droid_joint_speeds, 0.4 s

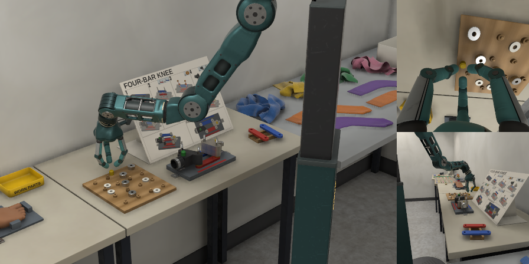R joints -5 25 68 -36 -75 -115, 558 -24 60, 0 0 -100, -55 84 0, 21, tips 0 -19 152, 16 9 152, -16 9 152. Torso joints 811. Base. Camera -185 1736 1052, 22 -88 -42, -97 -24 -1

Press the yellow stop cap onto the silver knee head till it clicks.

[0.00, 0.01, -0.04, 0.00, 0.03, 0.02, 0.86, 0.000, 0.000, 0.000, 0.000, 0.000, 0.000, 0.000, 0.000, 0.000, 0.000, 0.000, 0.000, 0.000]
